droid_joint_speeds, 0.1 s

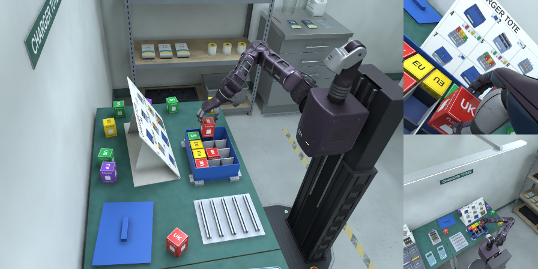R joints 119 72 -122 131 57 -62 68, 449 -237 154, 3 1 -100, 100 0 3, 46, tips 12 10 104, 20 68 105, 5 68 105, -9 35 47, -18 35 43. Torso joints 615. Base. Camera 738 810 998, -19 -74 -65, -98 20 6

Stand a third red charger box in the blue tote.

[-0.19, -0.02, -0.04, -0.01, -0.23, 0.09, 0.12, 0.61, 0.000, 0.000, 0.000, 0.000, 0.000, 0.000, 0.000, 0.000, 0.000, 0.000, 0.000, 0.000, 0.000, 0.000, 0.000, 0.000, 0.000, 0.000, 0.00]
